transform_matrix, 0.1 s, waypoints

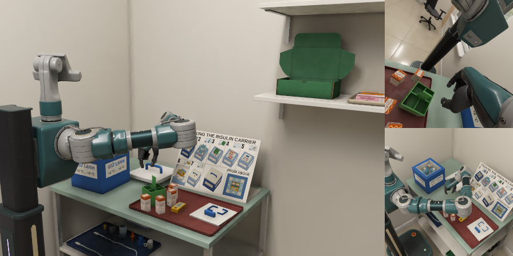R 418 -144 174, -3 9 -100, -92 40 6, 17, tips 15 24 124, 15 70 126, 6 43 74, -10 40 66, -21 39 59. Base. Camera -716 -1089 677, 83 52 -22, 54 -84 2
matrix: -0.401 -0.915 -0.029 0.418 -0.914 0.398 0.086 -0.144 -0.067 0.062 -0.996 0.174; gripper: 0.017; thumb: 0.015 0.024 0.124; index: 0.015 0.070 0.126; middle: 0.006 0.043 0.074; ring: -0.010 0.040 0.066; little: -0.021 0.039 0.059
base: 0.000 0.000 0.000

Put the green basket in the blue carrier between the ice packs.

matrix: -0.435 -0.899 -0.053 0.416 -0.901 0.433 0.038 -0.180 -0.011 0.064 -0.998 0.165; thumb: 0.014 0.024 0.124; ring: -0.010 0.039 0.066; little: -0.021 0.039 0.058
base: 0.000 0.000 -0.001
